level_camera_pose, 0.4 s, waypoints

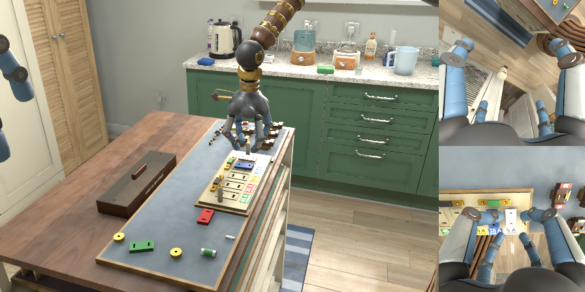R 82 568 1102, 0 100 0, 91 0 41, 57, tips 0 -39 179, 38 0 179, 0 39 178, -38 0 179. L -296 154 355, 0 100 0, 49 0 87, 195, tips 0 110 179, 110 0 179, 0 -110 179, -110 0 179. Base. Camera 664, -1 46 89, 100 2 0
R520642525500600500591500541057t500500500i500500500m500500500r500500500 L426538339500600500549500587195t500500500i500500500m500500500r500500500 B500500500

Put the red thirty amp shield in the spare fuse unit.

R513624510500600500600500506058
